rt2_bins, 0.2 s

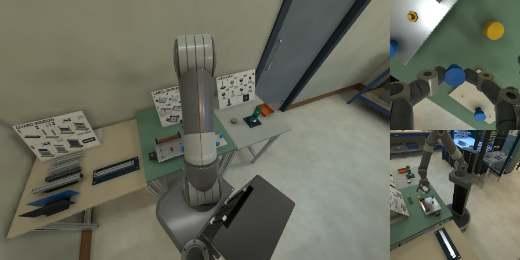R 365 -265 96, 1 -1 -100, 28 -96 1, 22, tips 0 -24 175, 30 99 175, 0 21 177, -30 95 176. Base. Head -45 53. Camera -8 104 885, 42 -43 -80, -71 -70 0

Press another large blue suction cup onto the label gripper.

0 147 158 135 128 129 128 242 128 128 128 128 128 128 128 128 128 128 128 128 128 128 128 128 128
